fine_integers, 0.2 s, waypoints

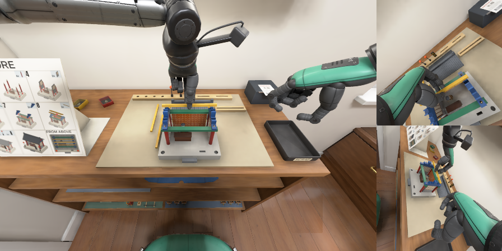R 417 -236 187, 0 1 -100, 64 77 1, 17, tips 17 25 107, 17 70 108, 6 44 74, -10 40 66, -21 39 59. L 511 -4 154, -20 -1 -98, -98 0 20, 4, tips 15 -35 124, 24 -54 125, 6 -55 125, -10 -42 56, -22 -42 51. Base. Head 0 33. Camera 196 0 390, 68 0 -73, 0 -100 0
41711,-23603,18729,-10613,-29530,-114,1681,1678,2490,10674,1707,6988,10808,572,4355,7423,-1010,4037,6598,-2118,3875,5920,51095,-353,15427,21155,-21092,-2102,378,1495,-3543,12399,2412,-5382,12540,582,-5460,12525,-1003,-4210,5626,-2175,-4155,5102,0,0,0,4,5695

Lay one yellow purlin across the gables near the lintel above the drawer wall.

41706,-23598,18733,-10612,-29532,-113,1695,1670,2473,10673,1707,6991,10803,568,4357,7435,-1020,4054,6556,-2156,3867,5890,51106,-353,15091,21330,-20879,-2269,0,1602,-4467,12129,2293,-4933,12397,555,-4998,12323,-1050,-4158,5647,-2114,-4116,5139,1,-8,-2,-8,5685
